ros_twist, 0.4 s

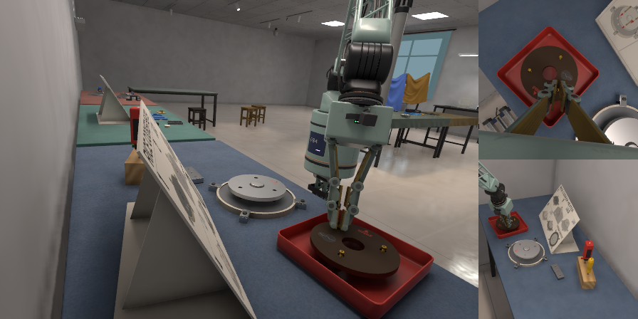R 767 689 65, 25 23 -94, 68 -73 0, 8. Camera 1217 1007 336, -49 -82 -30, -87 49 8

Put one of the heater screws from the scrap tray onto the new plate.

twist: {linear: {x: 0.004, y: -0.029, z: 0.135}, angular: {x: 0.00, y: 0.00, z: -0.02}}
gripper: {position: 0.001}
